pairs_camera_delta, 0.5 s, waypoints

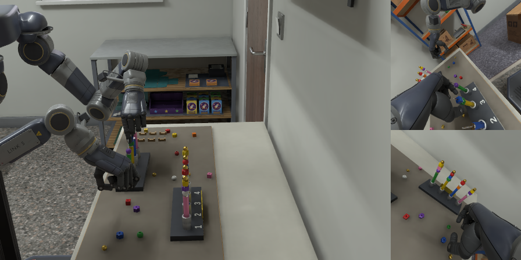R -194 156 1102, 2 92 40, 100 -3 0, 14, tips 17 26 106, 17 68 108, 7 44 74, -10 40 66, -21 39 59. L -202 19 1360, 2 92 39, 0 -39 92, 16, tips 15 -25 124, 15 -69 126, 7 -43 72, -10 -41 65, -22 -40 59. Base. Camera 1462, -3 -92 -39

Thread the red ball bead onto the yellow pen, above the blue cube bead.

R: position x=+0 y=+0 z=+0 thumb thumb_x=+0 thumb_y=+0 thumb_z=+0 middle middle_x=+0 middle_y=+0 middle_z=+0 ring ring_x=+0 ring_y=+0 ring_z=+0 little little_x=+0 little_y=+0 little_z=+0 | L: position x=+20 y=-52 z=+4 rotation rx=+0.0 ry=-4.3 rz=-1.8 grip=+1 thumb thumb_x=+0 thumb_y=+0 thumb_z=+0 index index_x=+0 index_y=+0 index_z=+0 middle middle_x=+0 middle_y=+0 middle_z=+1 ring ring_x=+0 ring_y=+0 ring_z=+0 little little_x=+1 little_y=+1 little_z=+1 | base forward=+0 left=+0 turn_left=+0.0
